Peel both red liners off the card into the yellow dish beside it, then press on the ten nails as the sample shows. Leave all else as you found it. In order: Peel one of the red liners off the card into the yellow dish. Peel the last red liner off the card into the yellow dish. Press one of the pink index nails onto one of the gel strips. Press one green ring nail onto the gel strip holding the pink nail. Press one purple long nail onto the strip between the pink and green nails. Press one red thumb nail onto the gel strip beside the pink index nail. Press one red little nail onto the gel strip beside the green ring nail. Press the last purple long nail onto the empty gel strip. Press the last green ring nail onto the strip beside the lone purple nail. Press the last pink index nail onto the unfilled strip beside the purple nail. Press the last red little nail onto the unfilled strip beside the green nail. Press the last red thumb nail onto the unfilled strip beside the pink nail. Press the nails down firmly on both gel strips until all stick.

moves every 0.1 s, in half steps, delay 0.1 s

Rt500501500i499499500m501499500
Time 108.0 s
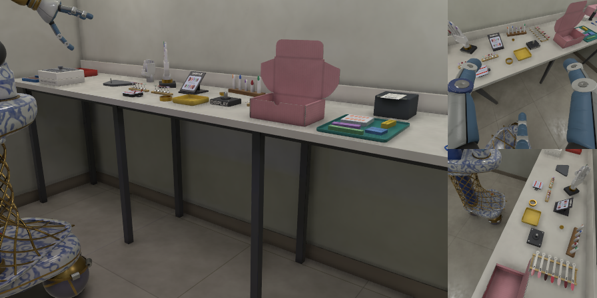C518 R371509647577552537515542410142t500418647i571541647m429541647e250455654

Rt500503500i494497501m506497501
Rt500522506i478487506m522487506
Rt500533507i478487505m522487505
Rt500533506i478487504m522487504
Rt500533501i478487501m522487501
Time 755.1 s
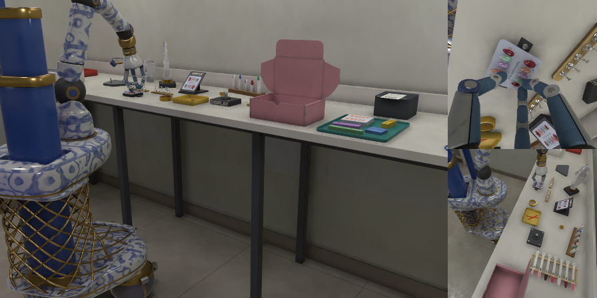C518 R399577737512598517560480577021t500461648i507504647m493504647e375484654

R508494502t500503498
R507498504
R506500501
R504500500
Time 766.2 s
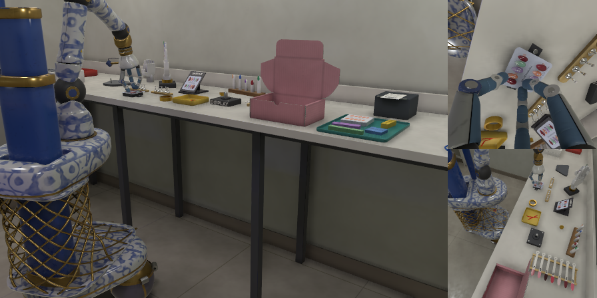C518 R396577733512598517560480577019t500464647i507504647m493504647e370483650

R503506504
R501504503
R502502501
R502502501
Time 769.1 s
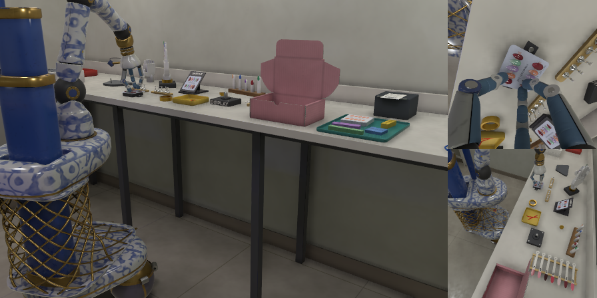C518 R397577735512598517560480577019t500464647i507504647m493504647e372483652

hold
hold
R503500504
R507498508
R511498514
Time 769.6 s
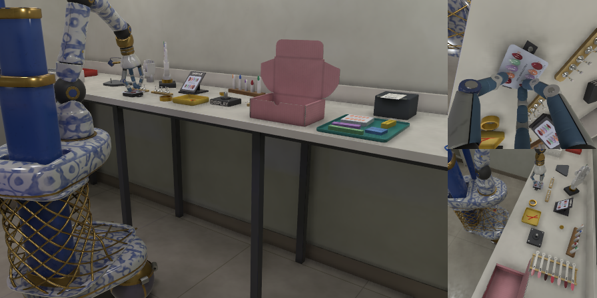C518 R398577736512598517560480577019t500464647i507504647m493504647e373483652

R513500518
R514502521e528508515
R513502518
R510504512
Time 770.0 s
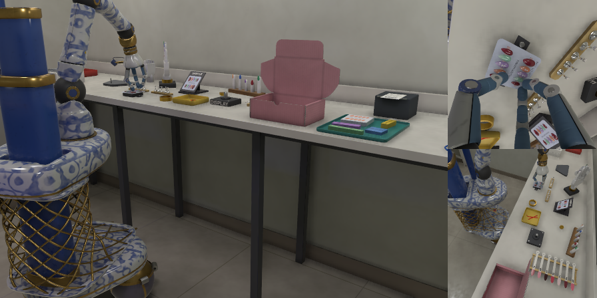C518 R400577740512598516560480577019t500464647i507504647m493504647e378485655

R505506507
R501506503
R500504500
R498502499
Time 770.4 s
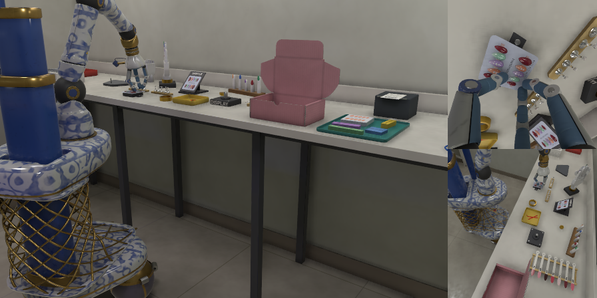C518 R401578740512598516560480577019t500465647i507504647m493504647e379485656

hold
R498502499t500499499
Rt500499499
R499502497
R499500497
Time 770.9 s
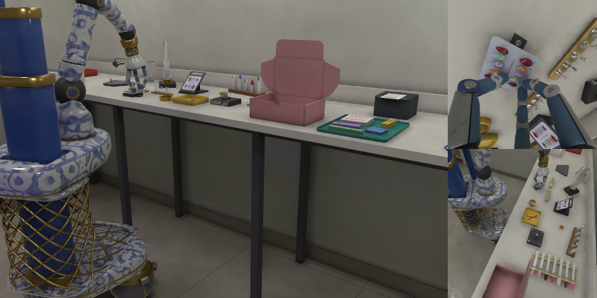C518 R401578740512598517560480577018t500465645i507504647m493504647e378485656

hold
Rt500498501
Rt500499502
hold
Rt500500502
hold
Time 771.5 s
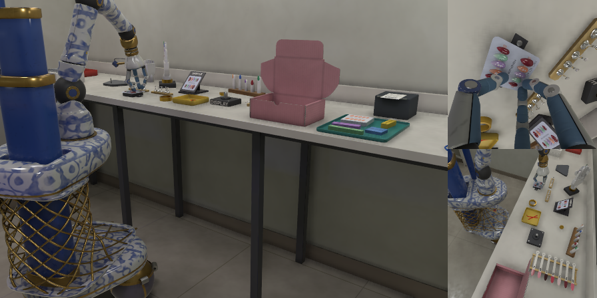C518 R401578740512598516560480577018t500465647i507504647m493504647e378485656

Rt500499501
R501494503t500498500
R500486504499500502500t500497498
R500486509492500507500t500498498
R498490512482500513500t500500499
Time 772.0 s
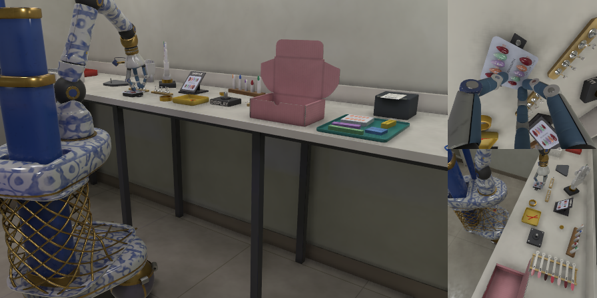C518 R400576740510598515560481578020t500464647i507504647m493504647e380486657

R496496516477500518500
R494500515478500516500t500501501
R498502508486500509500
hold
